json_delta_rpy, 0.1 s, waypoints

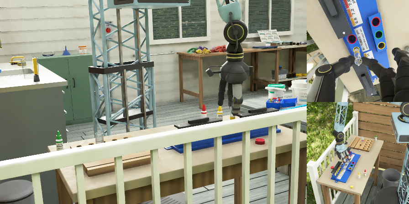R 628 -62 119, -5 4 -100, -74 67 7, 12, tips 0 -19 175, 30 95 176, 0 16 178, -30 96 176. Camera 1372 -1140 432, -72 66 -21, 68 73 -5

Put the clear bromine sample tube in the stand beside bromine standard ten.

{"arm": {"position": {"x": 2.7, "y": 1.4, "z": -11.0}, "rotation": {"roll": 0.0, "pitch": -0.1, "yaw": 0.0}, "grip": 0.00, "thumb": {"thumb_x": 0.0, "thumb_y": 9.7, "thumb_z": -3.8}, "index": {"index_x": 0.0, "index_y": 0.0, "index_z": -0.8}, "middle": {"middle_x": 0.0, "middle_y": -14.9, "middle_z": -6.0}, "ring": {"ring_x": 0.0, "ring_y": -0.1, "ring_z": 0.1}}}
